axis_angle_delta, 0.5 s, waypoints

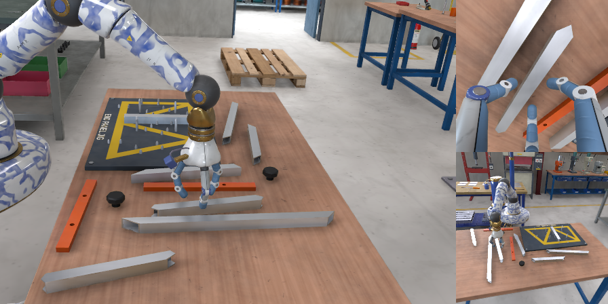R 272 -503 45, 1 0 -100, 63 78 1, 56, tips 0 -36 147, 31 18 147, -31 18 147. Base. Camera -504 -1075 604, 76 49 -42, 56 -82 6

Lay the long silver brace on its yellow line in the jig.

position: -0.1 0.0 -1.9; gripper: 5.6; thumb: 0.0 0.0 0.0; index: 0.0 0.0 0.0; middle: 0.0 0.0 0.0
base: 0.0 0.0 0.0
